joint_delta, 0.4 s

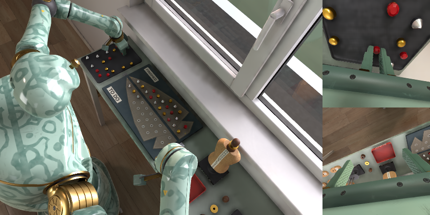R joints 147 71 -103 130 -106 130 -166, 342 -298 1094, 0 0 -100, 0 100 0, 110. L joints 107 74 -121 96 97 -64 54, 494 479 800, 21 6 -98, -18 98 2, 14. Torso joints 256. Base. Camera 202 -416 1847, 27 42 -87, 90 -44 7

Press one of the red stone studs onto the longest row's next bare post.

L537527516551516433537486 B500500500
